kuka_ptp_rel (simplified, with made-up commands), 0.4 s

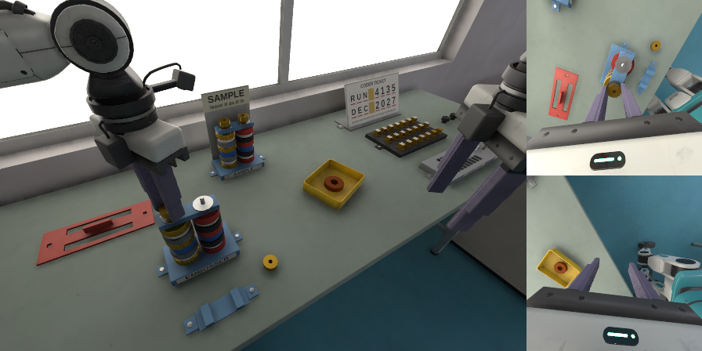R joints 140 65 -123 115 -67 94 -33, 377 -320 1052, 0 0 -100, -98 21 0, 69. L joints 107 36 -92 104 106 -94 -149, 427 138 1023, 0 0 -100, -60 -80 0, 31. Torso joints 351. Base. Head -4 41. Camera 154 -6 1328, 75 -6 -66, -8 -100 0

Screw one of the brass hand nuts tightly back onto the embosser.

L: PTP_REL {A1 -1.05, A2 -0.02, A3 1.28, A4 -0.03, A5 -0.62, A6 -0.85, A7 -18.40}
L: GRIP(46.0)
